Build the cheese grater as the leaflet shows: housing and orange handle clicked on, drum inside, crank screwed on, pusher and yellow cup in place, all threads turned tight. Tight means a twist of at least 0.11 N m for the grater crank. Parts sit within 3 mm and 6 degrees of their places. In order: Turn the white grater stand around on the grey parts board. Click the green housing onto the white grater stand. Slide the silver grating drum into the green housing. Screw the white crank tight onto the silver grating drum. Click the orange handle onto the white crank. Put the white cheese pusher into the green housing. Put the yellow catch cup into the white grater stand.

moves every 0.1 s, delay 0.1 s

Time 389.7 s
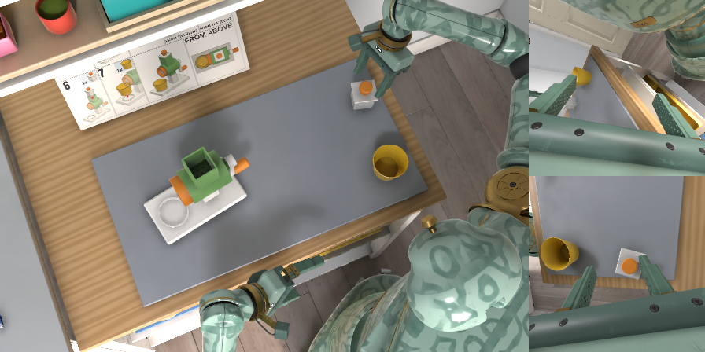C574 R559827400481595474440510580062e636797396 L524833296575554538463582456110e484835209

R507505513508482503500
R505503507505489501500
hold
R500499500500500500500
hold
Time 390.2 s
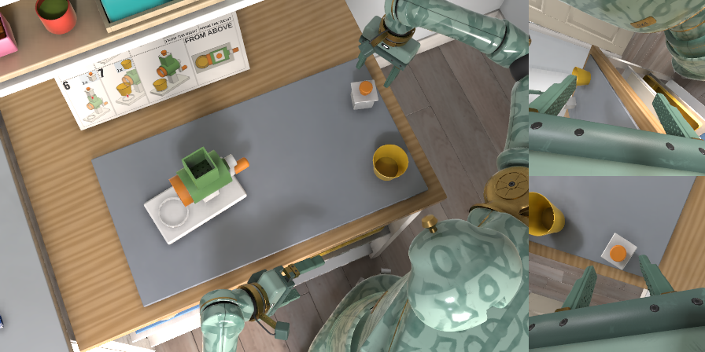C574 R562829405485597480421500561062e636798396 L525833296575554538463582456110e484835209

R500502499
R498512497
R496522496
R495526496
R496525495500499500500
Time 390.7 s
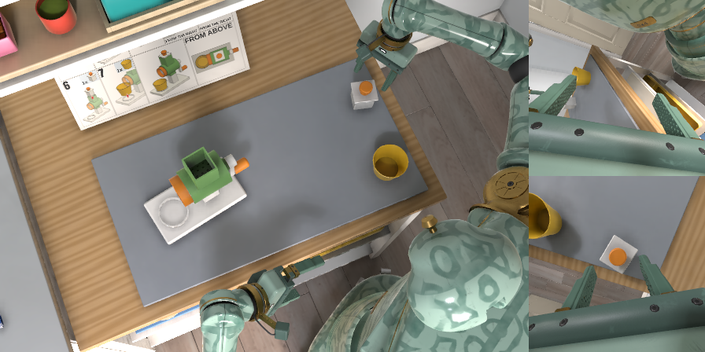C574 R561834404484597479421500562062e636800396 L524833296575554538463582456110e484835209

R497521495
R497515496500500500500
R498508498
hold
hold
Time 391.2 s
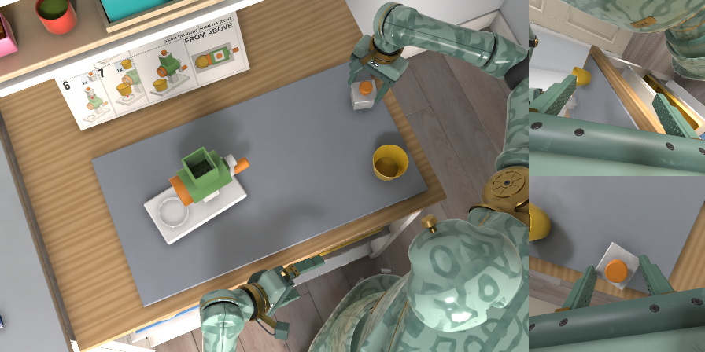C574 R559844402485597479421501561062e636805394 L524833296575554538463582456110e484835210

R501499499500500500460
R501500499500500500460
R501500500500500500460
R500500500500500500490
R500500500500500500490
R500500500500500500490
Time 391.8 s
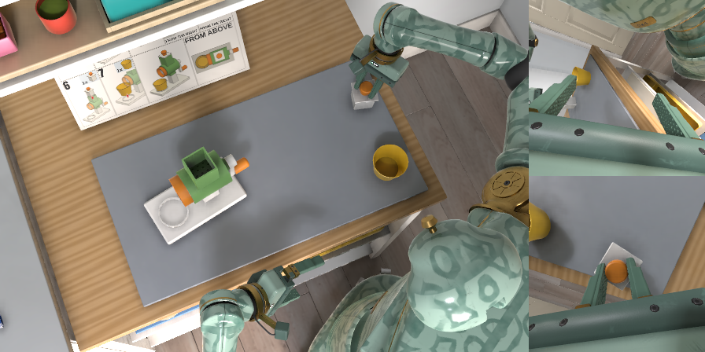C574 R559844402485597479421501561028e636805394 L525833296575554538463582456110e484835209

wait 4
R500492500 L508492511495498495500
R500484500 L515485523490495490500
R501477500 L521482533486493487500
R501475499 L525482538482492486500e495499549
R500482499 L529484544478492487500e497495559
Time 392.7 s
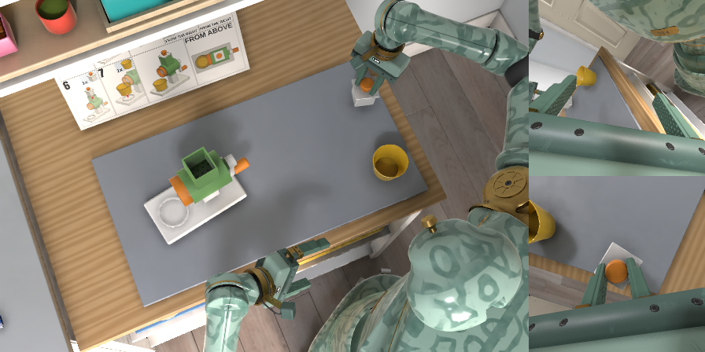C574 R559838402485597479421501561028e635802395 L530828304579549536476579444110e482834220

L531488550474492488500e499488564
R500499500500500500500 L532494553471491492500e502481566
R501500500 L532500552470490496500e506476565
L532507552470489501500e511472564
L530513551471487505500e516470560
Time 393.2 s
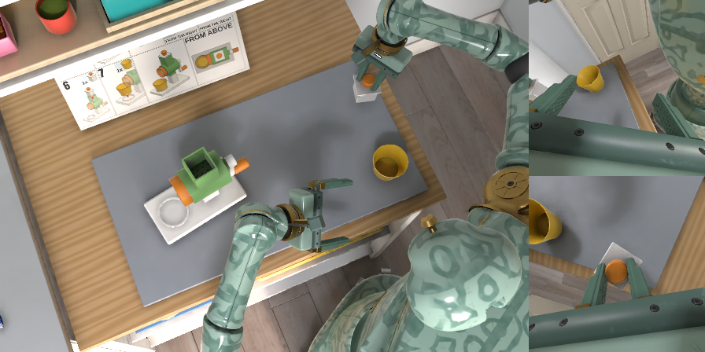C574 R559834402485597479421501561028e634801396 L546823330583550525499545411110e482826253

L528517548474486508500e521470554
L524519542479486509500
L519519535484486510500
L515518527488488509500
L508511516494492506500
